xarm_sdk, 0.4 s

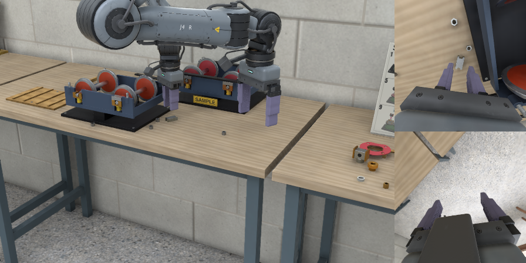R 160 -247 210, 0 0 -100, 0 -100 0, 94. L 222 291 58, 0 0 -100, 0 100 0, 34. Base. Camera -554 -1121 638, 49 78 -39, 85 -53 0
right.set_servo_cartesian([159.8, -246.6, 210.2, -180.0, -0.1, -0.2])
right.set_gripper_position(850)
left.set_servo_cartesian([222.2, 291.4, 57.6, -179.8, -0.1, 179.8])
left.set_gripper_position(305)
base.move(0.0, 0.0, 0.0)

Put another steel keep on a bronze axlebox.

right.set_servo_cartesian([159.9, -246.5, 210.6, -180.0, -0.1, -0.2])
left.set_servo_cartesian([221.5, 289.4, 33.3, -179.9, -0.1, 179.3])
base.move(-0.1, 0.0, 0.0)
